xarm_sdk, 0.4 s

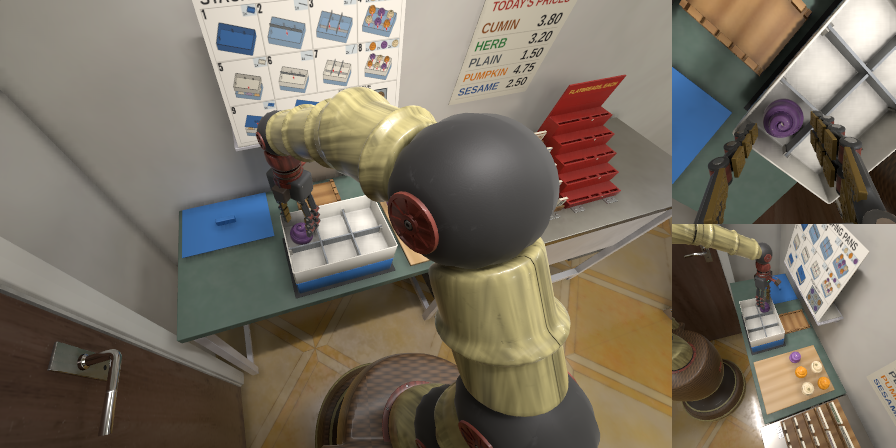R 495 275 147, -2 -4 -100, -51 -86 4, 68. Base. Camera 48 192 770, 57 -2 -82, -3 -100 0
arm.set_servo_cartesian([494.5, 275.2, 147.2, 177.5, 0.2, -30.6])
arm.set_gripper_position(440)
base.move(0.0, 0.0, 0.0)

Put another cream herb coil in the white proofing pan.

arm.set_servo_cartesian([502.9, 255.8, 169.7, 177.5, 0.0, -32.6])
